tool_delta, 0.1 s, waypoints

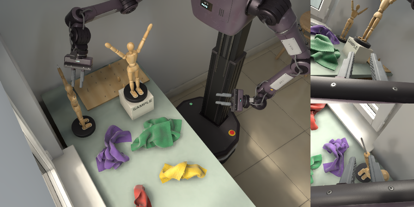R -351 1048 849, -16 82 -55, -99 -16 5, 23. L 302 1296 946, -99 -11 5, 10 -43 90, 30. Base. Camera 2207, -1 82 58, 100 2 0

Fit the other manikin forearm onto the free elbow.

R389465522503514530504 L500500500 B500500500
